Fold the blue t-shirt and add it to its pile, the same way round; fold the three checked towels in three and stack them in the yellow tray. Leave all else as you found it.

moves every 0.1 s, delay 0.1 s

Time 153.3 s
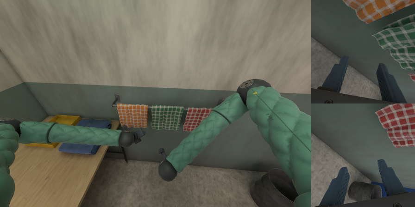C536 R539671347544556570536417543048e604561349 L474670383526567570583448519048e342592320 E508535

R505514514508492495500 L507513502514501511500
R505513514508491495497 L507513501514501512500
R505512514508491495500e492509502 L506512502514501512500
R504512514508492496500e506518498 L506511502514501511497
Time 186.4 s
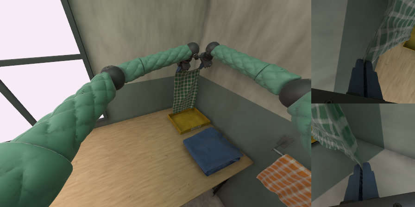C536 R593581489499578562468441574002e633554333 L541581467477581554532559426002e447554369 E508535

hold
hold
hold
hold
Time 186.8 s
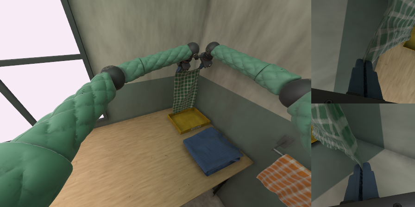C536 R593581489499578562468441574002e633554333 L541581467477581554532559426002e447554369 E508535

hold
hold
hold
hold
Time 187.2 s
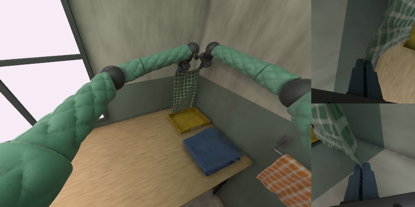C536 R593581489499578562468441574002e633554333 L541581467477581554532559426002e447554369 E508535

R499500498 L499501499
R499504498499499499500 L499504499
R499509499 L499509498499499500500
R499513498 L499513497
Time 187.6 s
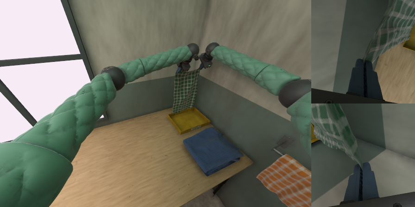C536 R593583489499579562467442574002e633555333 L542583467477581554532559426002e447554369 E508535

R499516497499500499500 L500517497499500500500
R500517496 L500518496
R501517493 L501517493
R503516489 L502516489
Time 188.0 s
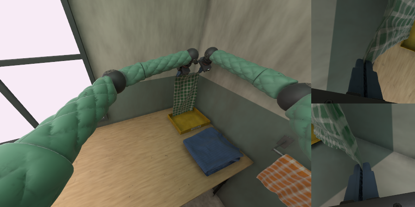C536 R594590488500579561467443575002e633558333 L542590466477582553532558425002e447558369 E508535

R504513486e500510500 L504514486499500499500
R504511485499500500500 L504511484e512510500
R505508483 L505508482e512507500
R505505481498499499500 L506505481498500499500
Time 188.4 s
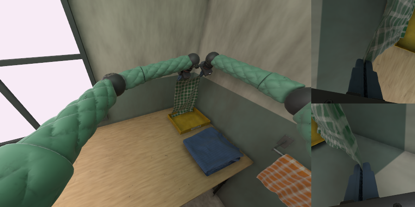C536 R596597483500580560467443575002e639561329 L544597460477582552533557425002e446563369 E508535

R506506480498499499500 L506507480
R506504481498500499500 L506505481498500499500
R506506482 L506507482
R505507483498500499500 L506507483
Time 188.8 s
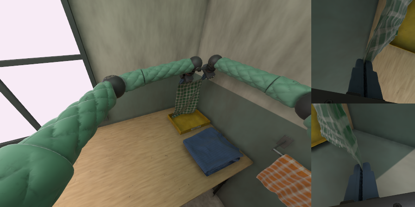C536 R599600475501581559466445576002e645562325 L547600453478584550533555423002e445565369 E508535

R505508483 L506509483499500500500
R505508483 L505508483498500499500
R505510483499500500500 L505510483
R504511483 L505511483
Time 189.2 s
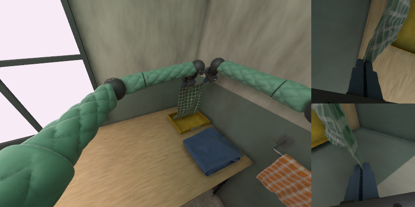C536 R602604469502582557466447577002e651564320 L550604446479585549534553422002e445568369 E508535

R505511484499500499500 L504512484499499500500
R504511484498500499500 L504512485e512508499
R504512485 L504512486499500499500
R504514485e502508497 L504513485498500499500
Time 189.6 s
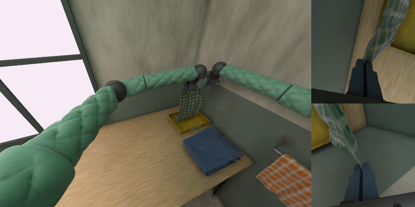C536 R605609462502583556465448578002e655566315 L553610440478585548534553422002e446571369 E508535

R505513486499500500500 L504513486
R504514486 L505515486
R503514488499500499500 L503515487499500500500
R502513489499500499500 L502513489
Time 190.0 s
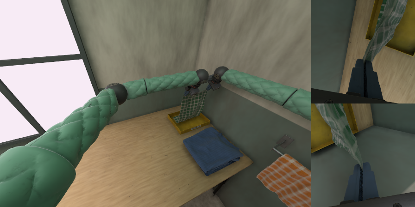C536 R607616457502584555465449579002e659568311 L555616435479586546534551421002e446575368 E508535

R502509492 L501509492499500499500
R500505494 L501506494
R499501497
R498499498
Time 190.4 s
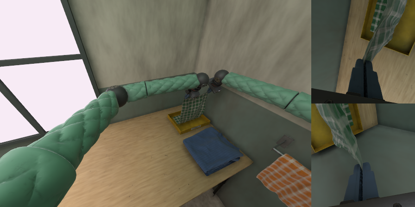C536 R608620454503584554465450579002e661570309 L556620432480587545535550421002e446578368 E508535

hold
hold
hold
hold
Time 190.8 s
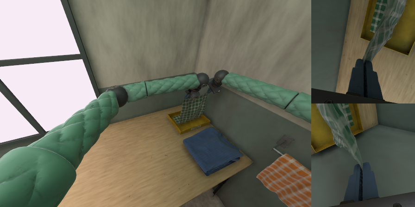C536 R608620454503584554465450579002e661570309 L556620432480587545535550421002e446579368 E508535

hold
hold
hold
hold
